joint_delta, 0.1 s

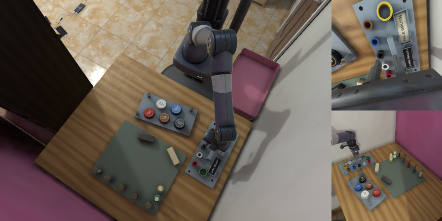R joints -32 51 61 -2 66 39, 550 295 101, 4 -1 -100, 11 99 -1, 32. Torso joints 472. Base. Camera 824 168 1116, -31 -14 -94, -44 90 1

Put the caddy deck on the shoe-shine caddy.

R495547436518530483500 B500500500
